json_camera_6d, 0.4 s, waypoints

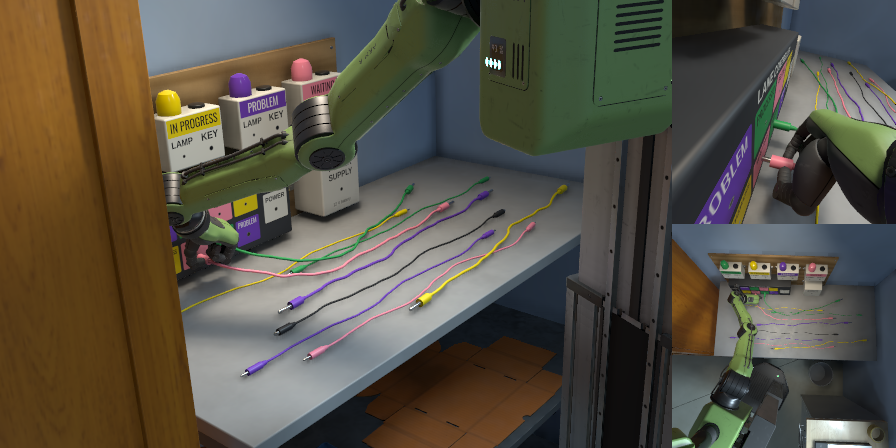R -237 77 1511, -22 78 59, 75 -25 61, 2, tips 17 34 105, 18 57 107, 7 45 62, -10 43 55. Base. Camera 1455, -6 -93 -36
{"arm": {"position": [-0.237, 0.077, 1.511], "rotation": [-0.624, -0.572, 0.532, 0.751, -0.251, 0.610], "gripper": 0.002, "thumb": [0.017, 0.034, 0.105], "index": [0.018, 0.057, 0.107], "middle": [0.007, 0.045, 0.062], "ring": [-0.010, 0.043, 0.055]}, "base": [0.000, 0.000, 0.000]}

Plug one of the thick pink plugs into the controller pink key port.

{"arm": {"position": [-0.241, 0.074, 1.514], "rotation": [-0.619, -0.583, 0.527, 0.750, -0.239, 0.616], "gripper": 0.000, "thumb": [0.022, 0.058, 0.091], "index": [0.023, 0.035, 0.091], "middle": [0.007, 0.045, 0.062], "ring": [-0.010, 0.043, 0.056]}, "base": [0.000, 0.000, 0.000]}
